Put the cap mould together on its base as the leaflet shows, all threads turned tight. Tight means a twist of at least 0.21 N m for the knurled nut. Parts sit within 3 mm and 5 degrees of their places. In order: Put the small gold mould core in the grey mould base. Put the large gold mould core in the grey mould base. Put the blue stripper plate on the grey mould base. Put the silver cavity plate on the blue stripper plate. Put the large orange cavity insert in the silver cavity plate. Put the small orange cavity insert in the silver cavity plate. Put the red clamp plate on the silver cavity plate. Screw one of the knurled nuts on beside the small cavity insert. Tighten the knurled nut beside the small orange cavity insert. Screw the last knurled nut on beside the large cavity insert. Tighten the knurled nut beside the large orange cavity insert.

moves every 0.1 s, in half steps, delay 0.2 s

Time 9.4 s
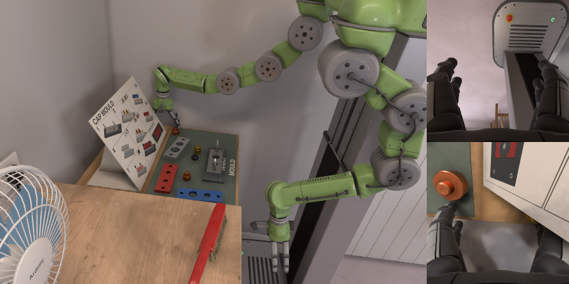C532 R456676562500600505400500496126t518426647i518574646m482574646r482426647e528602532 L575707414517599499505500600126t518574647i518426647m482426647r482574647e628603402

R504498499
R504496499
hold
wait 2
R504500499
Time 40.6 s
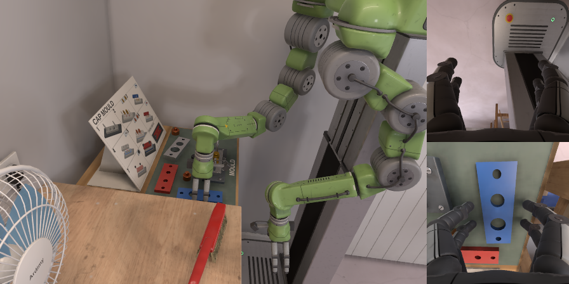C532 R506675444501600500497500400074t518456647i518546647m482546647r482454647e564619493 L575707414517599499505500600126t518574647i518426647m482426647r482574647e628604402

Rt500506500i500488500m500488500r500512500
Rt500511500i500488500m500488500r500512500
Rt500512500i500501500m500496500r500499500
Rt500505499i500491498m500491498r500510498
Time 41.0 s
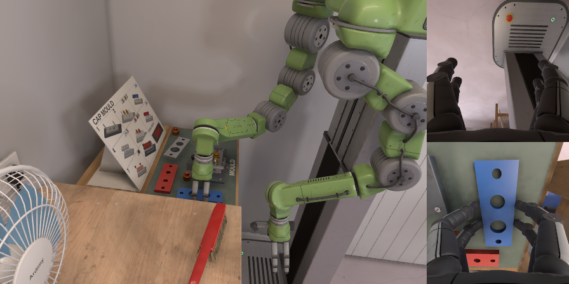C532 R506677444500600500497500400053t518465647i518534647m482534647r482466647e564619494 L575707414517599499505500600126t518574647i518426647m482426647r482574647e628603402

Rt500515495i500473492m500474492r500526492
Rt500525490i500458483m500459483r500539484
Rt500528489i500456481m500457481r500542482
Rt500528490i500457482m500458482
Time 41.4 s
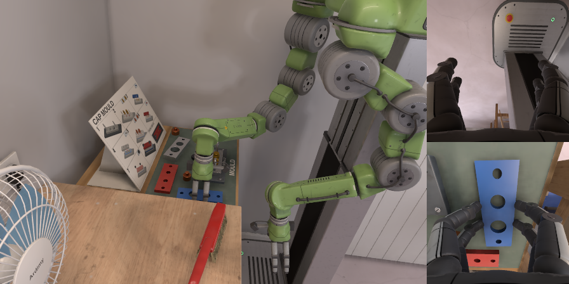C532 R506677445500600500497500400050t518467647i518533647m482533647r482467647e565619494 L575707414517599499505500600126t518574647i518426647m482426647r482574647e628604402

Ri500458483m500458483
hold
R500496502
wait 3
R502484502
R505466509500508502500
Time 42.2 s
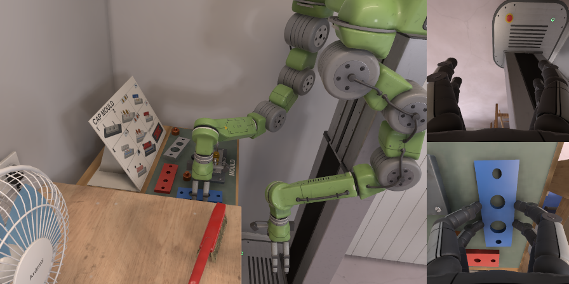C532 R506677445500600500497500400049t518468646i518533646m482533646r482467646e565619494 L575707414517599499505500600126t518574647i518426647m482426647r482574647e628604402

R510438534500534500500
R519414566500562500500
R526404596500588500500
R531412615500606498500
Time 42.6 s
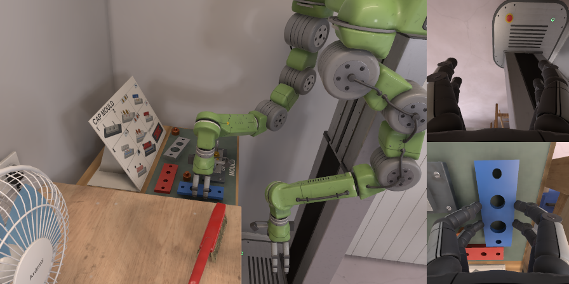C532 R506670448500600500487500401049t518468646i518533646m482533646r482467646e566619495 L575707414517599499505500600126t518574647i518426647m482426647r482574647e628604402

R534438621500614498500
R534470621500616498500
R533500617502614498500
R528516608502604498500
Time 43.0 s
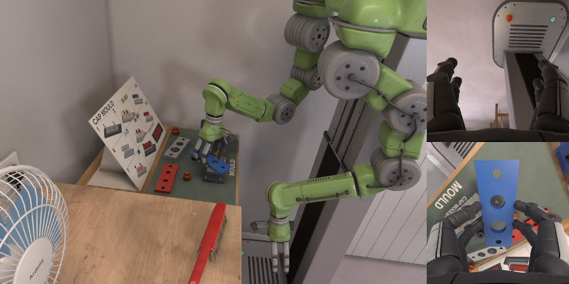C532 R513652470499600499425499434049t518468646i518533646m482533646r482467646e576616505 L575707414517599499505500600126t518574647i518426647m482426647r482574647e628604402

R521520579502574498500
R513518545502544498500
R507510519502520498500
R501504506
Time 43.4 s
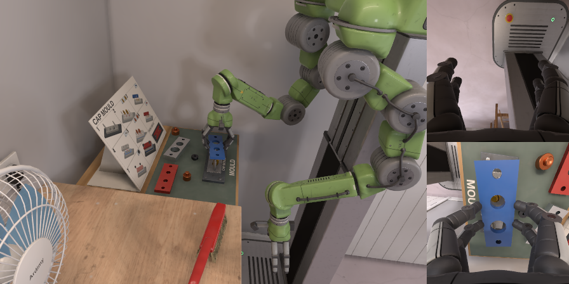C532 R519653491499600499400499499049t518468646i518533646m482533646r482467646e588620511 L575707414517599499505500600126t518574647i518426647m482426647r482574647e628604402

hold
hold
hold
hold
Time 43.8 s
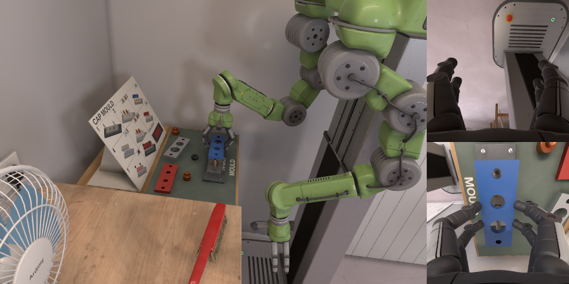C532 R519655494500600500400500508049t518468646i518533646m482533646r482467646e589621511 L575707414517599499505500600126t518574647i518426647m482426647r482574647e628603402

hold
R500500500
hold
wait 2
R500502498
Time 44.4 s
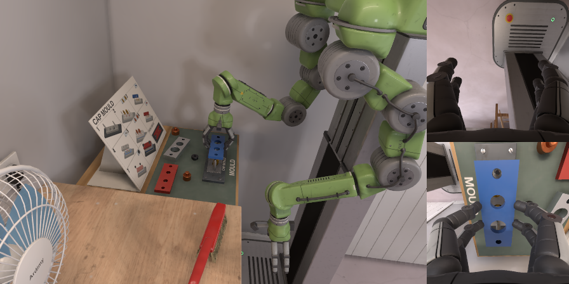C532 R519655494500600500400500508049t518468646i518533646m482533646r482467646e589621511 L575707414517599499505500600126t518574647i518426647m482426647r482574647e628604402

R500506498500502500500
R500512498e504502501
R502516500e506502501
R502520500e506504501
R500522500e506506501
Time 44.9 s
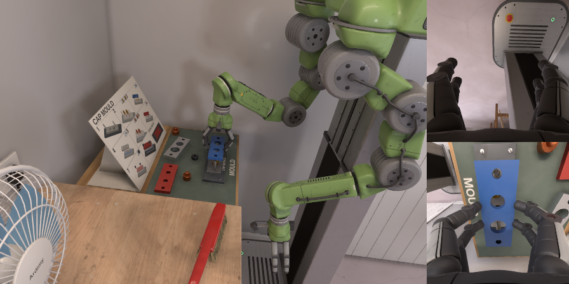C532 R519657493500600500400500509049t518468646i518533646m482533646r482467646e589621511 L575707414517599499505500600126t518574647i518426647m482426647r482574647e628603402

R500524500e506506501
R500524500e506508501 Le502500500
R500524500e506506501
R500524500e506508501 Le500498500
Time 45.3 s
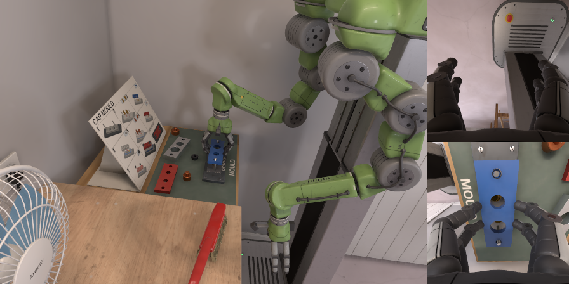C532 R519662493500600500400500509049t518468646i518533646m482533646r482467646e590622512 L575707414517599499505500600126t518574647i518426647m482426647r482574647e628604402

R502524500
R502524500
R500524500
R500518500
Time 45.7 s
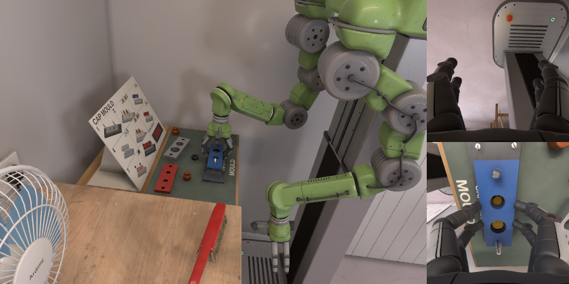C532 R519667493500600500400500509049t518468646i518533646m482533646r482468646e591624512 L575707414517599499505500600126t518574647i518426647m482426647r482574647e628604402

R500508500
hold
R500500500
hold
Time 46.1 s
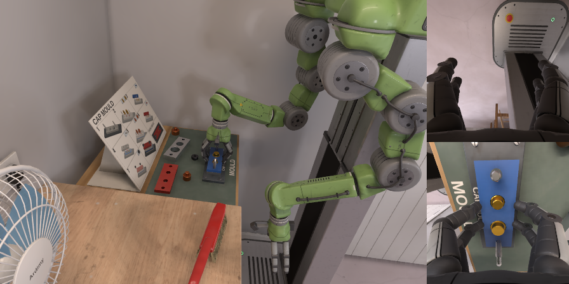C532 R519671493500600500400500509049t518468646i518533646m482533646r482467646e592625512 L575707414517599499505500600126t518574647i518426647m482426647r482574647e628604402

Rt500521494i500467489m500467489r500532489
Rt500507499i500488498m500488498r500512498
R500496500t500499500i500501500m500501500r500500501
R500484502t500499500i500501500m500501500r500499500
R491468505t500499500i500501500m500501500r500499500
R462450520500506500500t500498500i500501500m500501500r500499500
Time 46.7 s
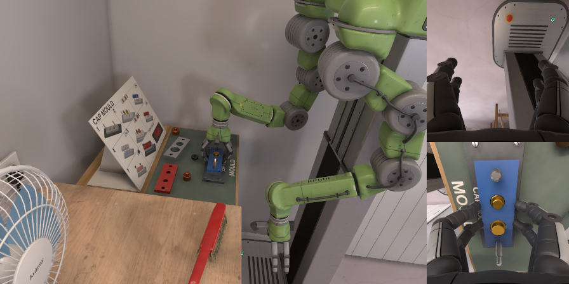C532 R519670493500600500400500509053t518466646i518535647m482535647r482466647e592625512 L575707414517599499505500600126t518574647i518426647m482426647r482574647e628604402

R429442537500512500500t500494500i500506500m500506500r500494500
R396460553500516500500t500489500i500511500m500512500r500488500e401474485
R374488564500520500500t500486500i500515500m500515500r500485500e383480495
R367520567500522500500e384488503
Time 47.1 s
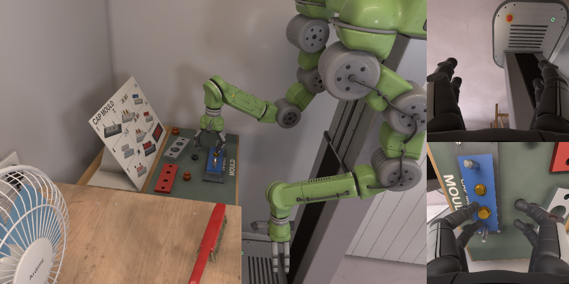C532 R509660499500600500401500514060t518462646i518538647m482538647r482463647e584623510 L575707414517599499505500600126t518574647i518426647m482426647r482574647e628604402

R378542563502520500500
R413538544502514502500
R451526526
R482514509499504504500
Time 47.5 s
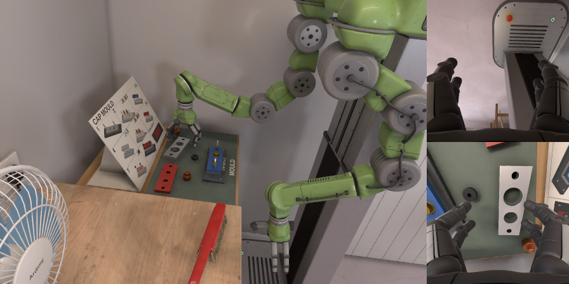C532 R483665512502600500404502528085t518450646i518550647m482550647r482450647e559619510 L575707414517599499505500600126t518574647i518426647m482426647r482574647e628604402

R498504502
R502498498502500502500
hold
hold
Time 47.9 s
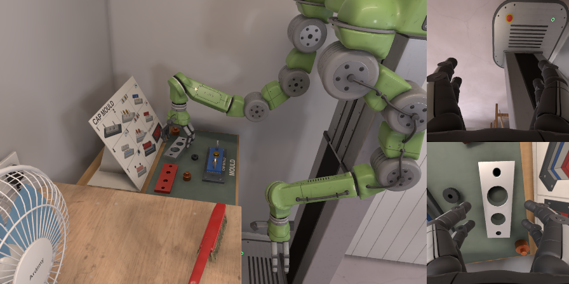C532 R479667514500600499405500531085t518449646i518551647m482551647r482449647e554619512 L575707414517599499505500600126t518574647i518426647m482426647r482574647e628604402

R500526502t500505500i500497500m500497500r500502500
R500550502t500511500i500491500m500492500r500508500
R502544500t500513500i500488500m500488500r500511500
R502524500i500488500m500488500r500511500
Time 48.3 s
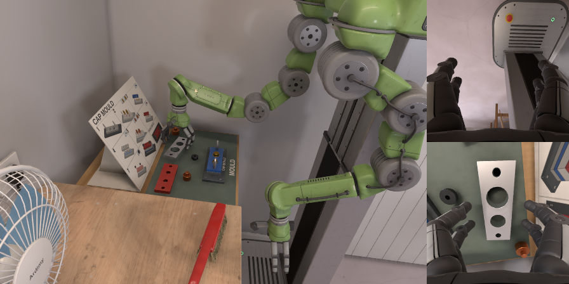C532 R479671514500600500405500531082t518452646i518550646m482549647r482450647e554620511 L575707414517599499505500600126t518574647i518426647m482426647r482574647e628604402

R502508500t500505500i500488500m500488500r500512500
Rt500508500i500488500m500488500r500512500
Rt500511500i500488500m500488500r500512500
Rt500505501i500499500m500499500r500501500
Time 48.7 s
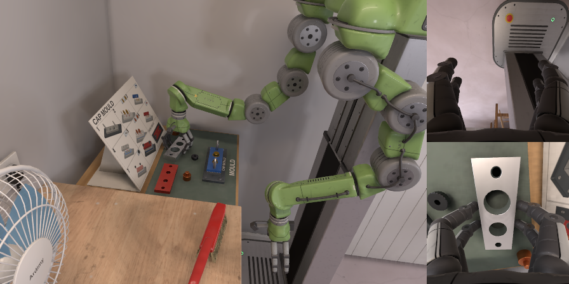C532 R479676514500600500405500531056t518464646i518535647m482535647r482464647e555621511 L575707414517599499505500600126t518574647i518426647m482426647r482574647e628604402

Rt500511497i500481495m500481495r500519495
Rt500524492i500462486m500462486r500537486
Rt500534486i500450476m500450476r500549476
Rr500548477
Ri500452477m500452477
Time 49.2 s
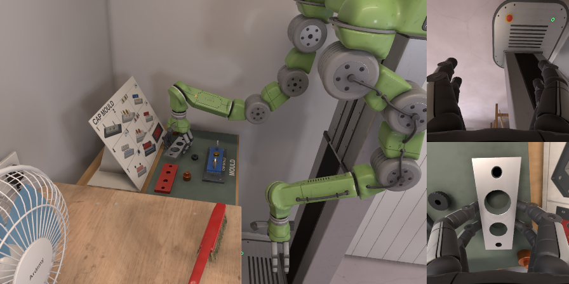C532 R479676514500600500405500531050t518467646i518533647m482533647r482467647e555621511 L575707414517599499505500600126t518574647i518426647m482426647r482574647e628604402

hold
hold
R500496500
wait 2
R507490497500488500500
R513480494500474500500
R524464488500446500500
R536448482500418500500
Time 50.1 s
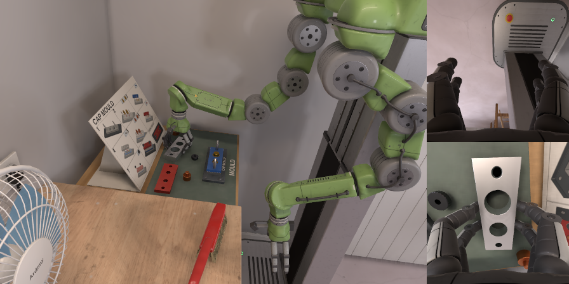C532 R479676514500600500404500527049t518468646i518533646m482533646r482468646e556621511 L575707414517599499505500600126t518574647i518426647m482426647r482574647e628604402

R544442477500398500500
R549440476500390500500
R549442476500388500500
R549442476500388498500
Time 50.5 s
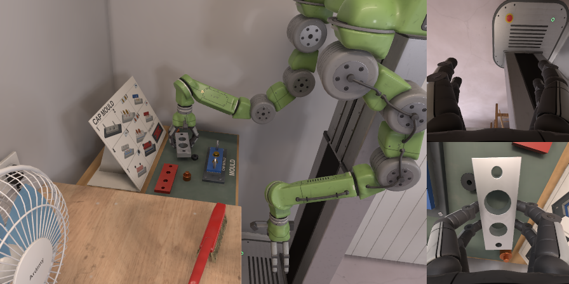C532 R485667511499600500403499474049t518468646i518533646m482533646r482468646e561620510 L575707414517599499505500600126t518574647i518426647m482426647r482574647e628604402

R547444475500390498500
R547446475500390498500
R547456475500388498500
R548470478500388500500
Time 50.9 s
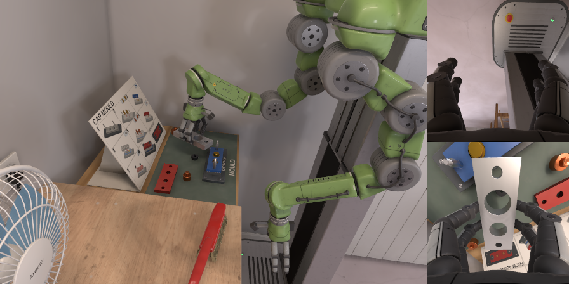C532 R496655506499600500453500412049t518468646i518533646m482533646r482468646e569614509 L575707414517599499505500600126t518574647i518426647m482426647r482574647e628604402

R549486476500390500500
R547498475500390500500
R547510475500388498500
R546518477500390498500e547484508
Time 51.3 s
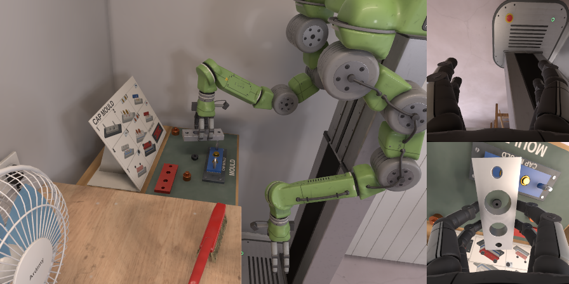C532 R505648501499600500532500405049t518468646i518533646m482533646r482468646e579608510 L575707414517599499505500600126t518574647i518426647m482426647r482574647e628604402

R544522479500394500500e547484510 Le498498500
R540520480500404500500
R531516485500432500500
R518506491500462500500
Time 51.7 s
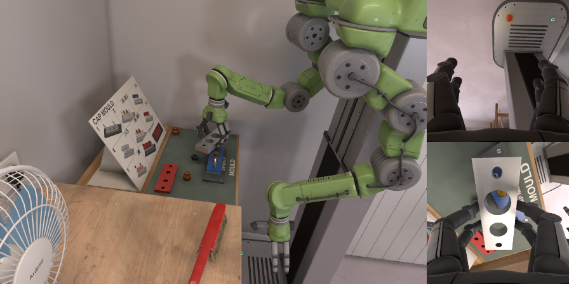C532 R515652496500600500591500458049t518468646i518533646m482533646r482468646e589605511 L575707414517599499505500600126t518574647i518426647m482426647r482574647e628603402

R507500497498484500500
hold
hold
hold
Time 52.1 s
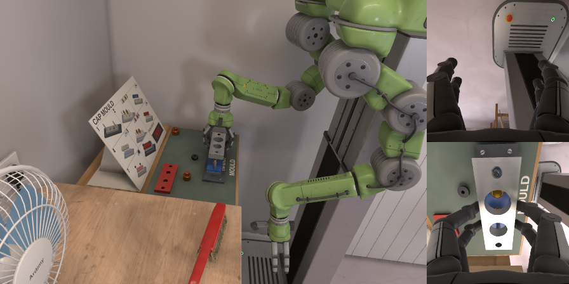C532 R520654493500600500600500492049t518468646i518533646m482533646r482468646e593604512 L575707414517599499505500600126t518574647i518426647m482426647r482574647e628604402

R500498500
R500500500
hold
hold
hold
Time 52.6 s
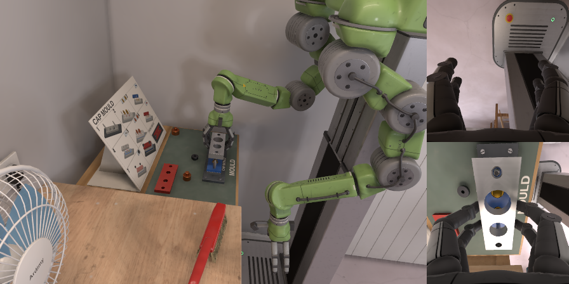C532 R519655494500600499600500492049t518468646i518533646m482533646r482468646e593604512 L575707414517599499505500600126t518574647i518426647m482426647r482574647e628604402

R498500500
R498504498
R498510498
R500516500
R500520500
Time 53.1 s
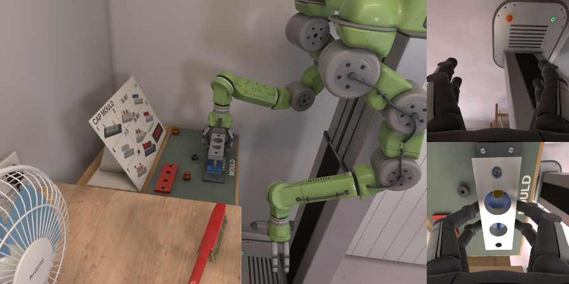C532 R519656493500600499600500492049t518468646i518533646m482533646r482468646e593604512 L575707414517599499505500600126t518574647i518426647m482426647r482574647e628604402

R500522500
R500522500
R502522500
R500522500
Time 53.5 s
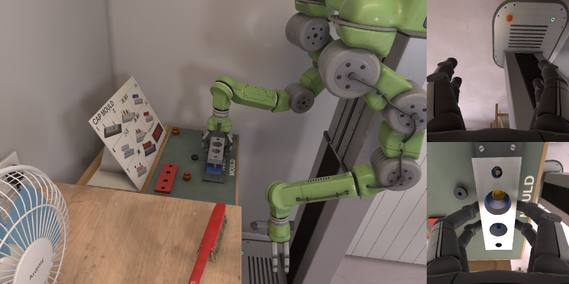C532 R519661493500600499600500492049t518468646i518533646m482533646r482468646e593606512 L575707414517599499505500600126t518574647i518426647m482426647r482574647e628604402

R500522500
R500522500
R500518500
R500510500
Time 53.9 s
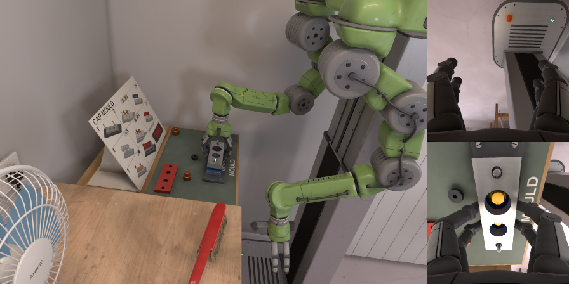C532 R519666493500600499600500492049t518468646i518533646m482533646r482468646e593608512 L575707414517599499505500600126t518574647i518426647m482426647r482574647e628604402

hold
hold
Rt500517495i500473492m500473492r500526493
R500496500t500501500i500499500m500500501r500501500
R500478500t500499500i500501500m500501500r500499500
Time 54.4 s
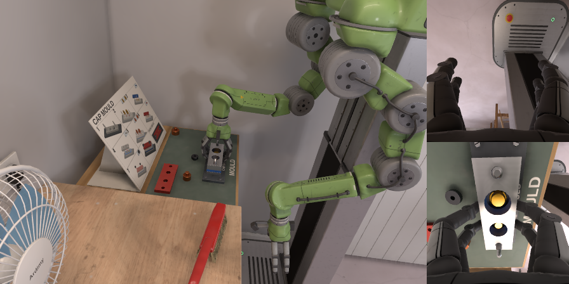C532 R519668493500600500600500492049t518468646i518533646m482533646r482468646e593609512 L575707414517599499505500600126t518574647i518426647m482426647r482574647e628604402

R500462500t500499500i500501500m500501500r500499500
R500468500t500499500i500501500m500501500r500499500
Rt500498500i500502500m500502500r500497500
Rt500496500i500504500m500504500r500495500
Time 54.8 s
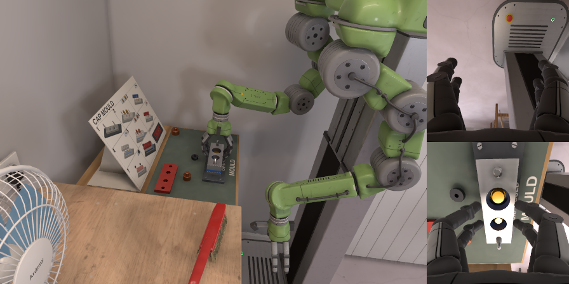C532 R519663493500600499600500492053t518466646i518535647m482535647r482466647e593608512 L575707414517599499505500600126t518574647i518426647m482426647r482574647e628604402

Rt500496500r500496500
hold
R498496502t500503501i500497500m500496500r500503500
R490476512t500509501i500491500m500490500r500509500
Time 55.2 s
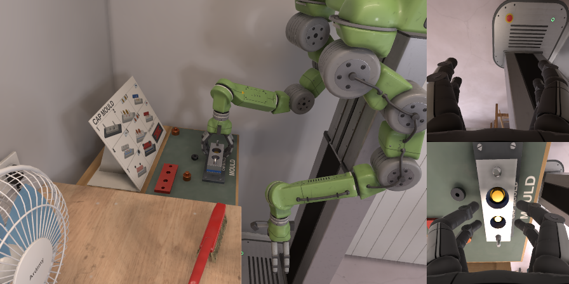C532 R519662493500600499600500492060t518462646i518538647m482538647r482462647e593607512 L575707414517599499505500600126t518574647i518426647m482426647r482574647e628604402

R475456526t500512500i500488500m500488500r500512500
R448456556502502500500t500511500i500488500m500489500r500512500
R420470588502506500500t500509498i500488497m500487497r500512497
R403486607500506500500t500502500i500498500m500498500r500502500
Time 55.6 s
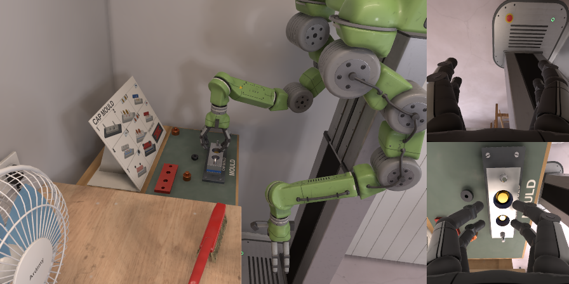C532 R515656497500600499600500492042t518472647i518530647m482529647r482470647e591606512 L575707414517599499505500600126t518574647i518426647m482426647r482574647e628604402

R396496614500506500500t500505499i500494499m500494499r500506499
R393500616502506500500t500499501i500501501m500502501r500499501
R393506616502506500500
R400534613502506502500
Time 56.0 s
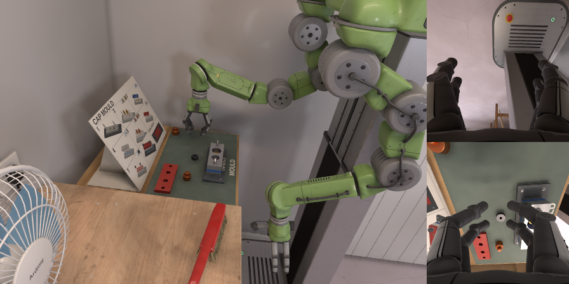C532 R495654520501600499599499487028t518478646i518522646m482521646r482478646e573603511 L575707414517599499505500600126t518574647i518426647m482426647r482574647e628604402

R408558602504506503500
R435562572
R463548540501502504500
R485528516501502504500
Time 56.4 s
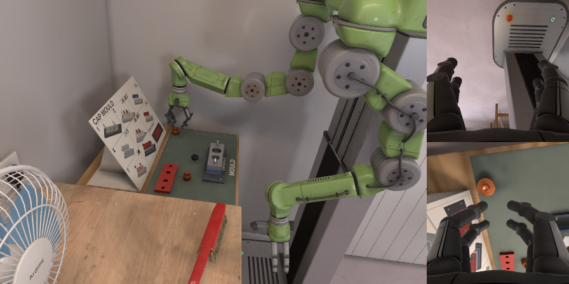C532 R475662542502600499599498483031t518476647i518523646m482523647r482477646e550602520 L575707414517599499505500600126t518574647i518426647m482426647r482574647e628604402

hold
hold
hold
hold
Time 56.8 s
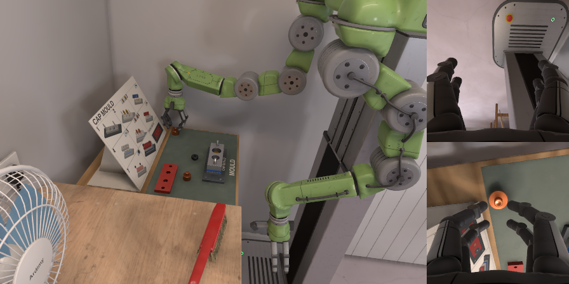C532 R472667546500600500598500482031t518476647i518523646m482523647r482477646e545603523 L575707414517599499505500600126t518574647i518426647m482426647r482574647e628604402

hold
R502514498t500506500i500495500m500494500r500505500
R504526499t500512500i500490500m500489500r500511500
R502524498t500512500i500489500m500488500r500511500
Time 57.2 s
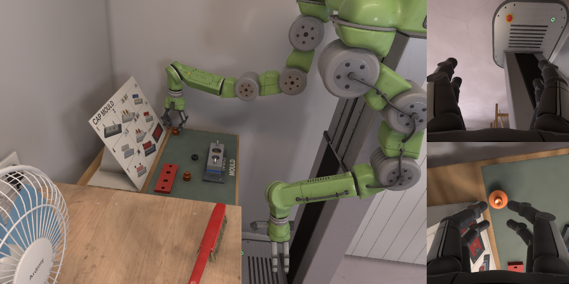C532 R472667546500600500598500482031t518476647i518523646m482523647r482477646e545603523 L575707414517599499505500600126t518574647i518426647m482426647r482574647e628604402

R502512500t500503499i500496499m500496499r500504499
R502504498t500505497i500493497m500492497r500507497
Rt500509495i500487494m500488494r500511494
Rt500511495i500486494m500487494r500513494
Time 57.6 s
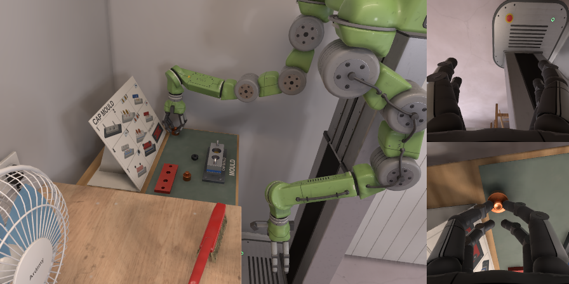C532 R472671546500600500598500482014t518486647i518515646m482513646r482486646e545604522 L575707414517599499505500600126t518574647i518426647m482426647r482574647e628604402

Rt500511496i500486495
Rr500507498
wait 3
R512476488500506500500
R527446470500514500500
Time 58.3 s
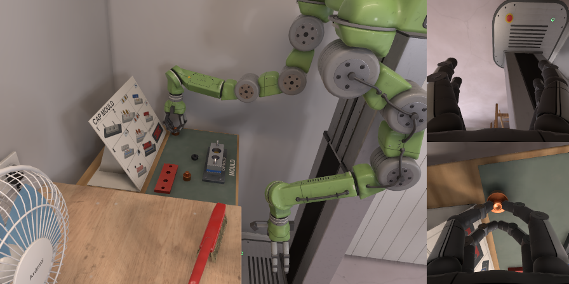C532 R472671546500600500598500482011t518487646i518514646m482506643r482494643e545604522 L575707414517599499505500600126t518574647i518426647m482426647r482574647e628604402

R557396439500528500500
R587364407500542500500
R604386388500552500500
R609432380498556498500
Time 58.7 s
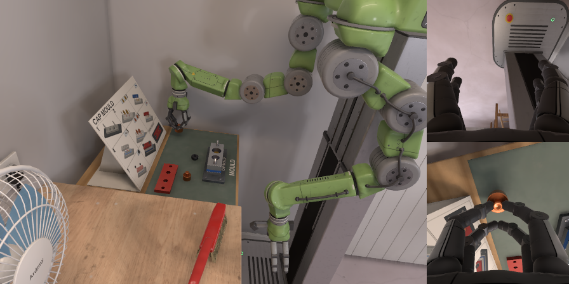C532 R478661539500600500596500472011t518487646i518514646m482506643r482494643e553604519 L575707414517598499505500600126t518574647i518426647m482426647r482574647e628604402

R609472380499556496500e602498473 Le500502500
R604496386499554496500e600506484
R592526400498548498500e585524498 Le502502500
R574548421498538498500
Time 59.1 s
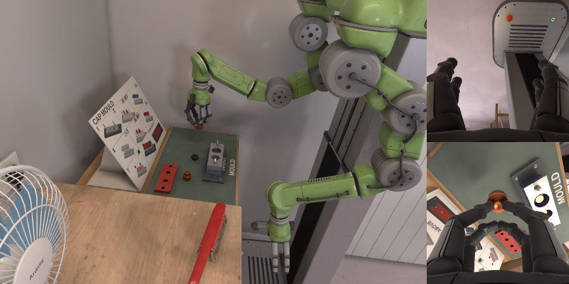C532 R500644515499600501578502437011t518487646i518514646m482506643r482494643e575602511 L575707414517599499505500600126t518574647i518426647m482426647r482574647e628604402

R544554453498524498500i500485494
R517548481
R503528494
R500510498498502500500
